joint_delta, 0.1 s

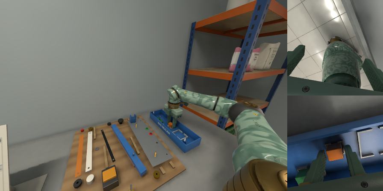R joints 118 89 -97 93 -127 114 -104, 455 -565 38, 0 0 -100, -94 34 0, 36. L joints 65 96 -38 144 142 -116 119, 330 349 63, -7 -1 -100, 49 -87 -3, 110. Torso joints 154. Base. Head -46 20. Camera 221 -67 424, 65 -67 -35, -72 -70 0

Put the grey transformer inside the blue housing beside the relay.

R524495534505456589461500 L500500499500499501499500 B500500500
